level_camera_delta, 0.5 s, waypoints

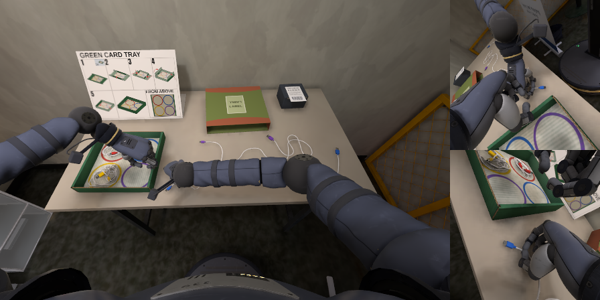R -189 664 321, 0 100 0, -63 0 77, 0, tips 17 39 107, 19 52 108, 7 45 65, -10 42 57, -22 41 52. L -272 552 324, 0 100 0, -99 0 15, 6, tips 18 -32 106, 18 -63 108, 6 -44 74, -10 -40 66, -22 -39 59. Base. Head 0 54. Camera 1460, 0 81 58, 100 0 0

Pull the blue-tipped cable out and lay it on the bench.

R500501500t501505497i501495497m500500500r500499500l501499501 L500500500500500500499t500500500i500500500m500500499r500500500l500500500 B500500500
